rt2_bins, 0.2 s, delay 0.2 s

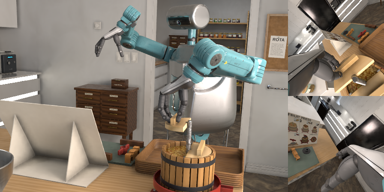R 457 -4 423, 0 0 -100, 100 0 0, 96, tips 15 -12 123, 21 106 124, 4 106 125. L 286 655 269, -4 3 -100, -89 45 5, 8, tips 15 -35 124, 24 -58 125, 6 -58 126. Base. Camera 518 1595 506, -14 -97 -18, -99 14 3

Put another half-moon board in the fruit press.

0 128 128 128 128 128 128 0 128 128 128 128 128 128 128 128 128 128 128 114 128 128 128 255 128 128 128 128 128 128 128 128 128 128 128 128
